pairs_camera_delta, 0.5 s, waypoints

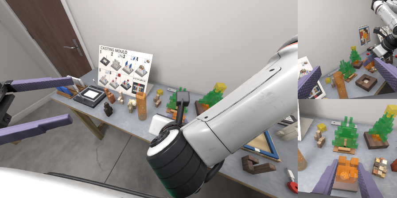R 111 81 383, 29 -1 96, 92 29 -28, 44. L -205 -4 246, 90 -21 39, 42 69 -59, 128. Base. Camera 516, 0 -69 -72

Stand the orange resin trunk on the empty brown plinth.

R: position x=+1 y=+65 z=+68 rotation rx=-0.2 ry=-0.2 rz=+0.1 grip=-10 | L: position x=+0 y=+0 z=+0 | base forward=+0 left=+0 turn_left=+0.0
